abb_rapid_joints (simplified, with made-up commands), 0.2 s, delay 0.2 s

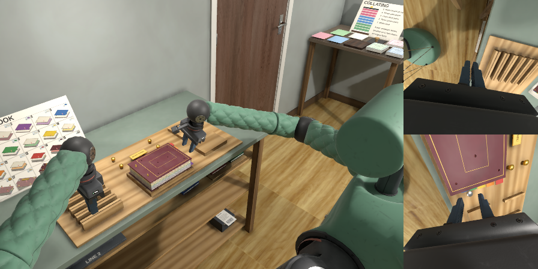R joints 65 35 -59 107 57 -101 -31, 811 -116 916, 31 0 -95, 95 0 31, 34. L joints 114 65 -109 115 99 -88 -42, 688 375 1004, 1 0 -100, 100 0 1, 6. Torso joints 582. Base. Camera -32 616 1733, 60 -57 -56, -70 -72 -1
T_ROB_R: MoveAbsJ [65.3,34.9,-59.4,107.3,57.3,-101.3,-30.7], v10, fine, tool0;
T_ROB_R: g_MoveTo 34.0;
T_ROB_L: MoveAbsJ [113.7,65.1,-108.8,114.6,99.5,-87.9,-42.3], v10, fine, tool0;
T_ROB_L: g_MoveTo 5.7;
Set_torso [582.0];
Set_base [0.0,0.0,0.0];

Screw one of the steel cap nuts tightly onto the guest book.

T_ROB_R: MoveAbsJ [71.5,34.6,-65.1,96.1,73.9,-103.9,-34.2], v300, fine, tool0;
T_ROB_L: MoveAbsJ [113.9,65.1,-108.7,114.6,99.6,-88.1,-42.3], v10, fine, tool0;
T_ROB_L: g_MoveTo 7.8;
Set_torso [580.0];
